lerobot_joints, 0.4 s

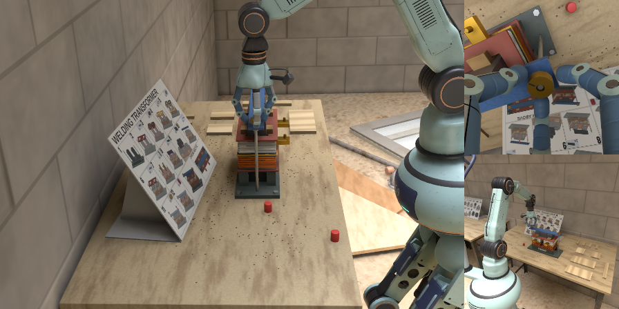R joints 4 14 100 1 58 -32, 463 -30 221, 0 1 -100, 89 46 1, 34, tips 0 -25 147, 22 13 146, -22 13 147. Torso joints 289. Base. Camera 655 1386 802, -8 -90 -43, -99 11 -4
{"j1.pos": 4.0, "j2.pos": 14.1, "j3.pos": 100.4, "j4.pos": 1.0, "j5.pos": 58.3, "j6.pos": -31.9, "grip.pos": 24, "thumb_x.pos": 0.0, "thumb_y.pos": -25.1, "thumb_z.pos": 146.5, "index_x.pos": 21.8, "index_y.pos": 13.0, "index_z.pos": 146.2, "middle_x.pos": -21.8, "middle_y.pos": 12.8, "middle_z.pos": 146.8, "t1.pos": 288.6, "forward.pos": 0.0, "left.pos": 0.0, "turn_left.pos": 0.0}

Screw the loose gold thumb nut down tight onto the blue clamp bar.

{"j1.pos": 4.0, "j2.pos": 14.2, "j3.pos": 100.3, "j4.pos": 0.9, "j5.pos": 58.3, "j6.pos": -83.1, "grip.pos": 24, "thumb_x.pos": 0.0, "thumb_y.pos": -25.0, "thumb_z.pos": 146.6, "index_x.pos": 21.4, "index_y.pos": 13.0, "index_z.pos": 147.0, "middle_x.pos": -21.7, "middle_y.pos": 12.1, "middle_z.pos": 146.7, "t1.pos": 288.6, "forward.pos": 0.0, "left.pos": 0.0, "turn_left.pos": 0.0}
